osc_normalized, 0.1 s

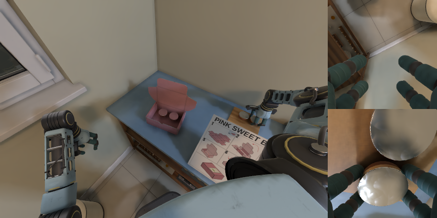R 267 -741 32, -2 -15 -99, 72 -68 9, 43, tips 18 -29 131, 19 30 131, -19 31 131, -19 -28 131. L 492 185 103, 1 1 -100, 3 100 2, 37, tips 19 27 131, 19 -27 131, -19 -26 131, -19 27 131. Base. Head -26 50. Camera 122 -36 674, 57 -28 -77, -44 -90 0

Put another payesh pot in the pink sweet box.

[0.005, 0.012, 0.089, 0.001, 0.002, 0.008, 0.55, 0.000, 0.015, -0.004, 0.000, -0.026, -0.007, 0.000, -0.022, -0.007, 0.000, 0.024, -0.007, 0.000, 0.000, 0.000, 0.000, 0.000, 0.000, 0.33, 0.000, 0.000, 0.000, 0.000, 0.000, 0.000, 0.000, 0.000, 0.000, 0.000, 0.000, 0.000, 0.000, 0.000, 0.000, 0.000, 0.000]
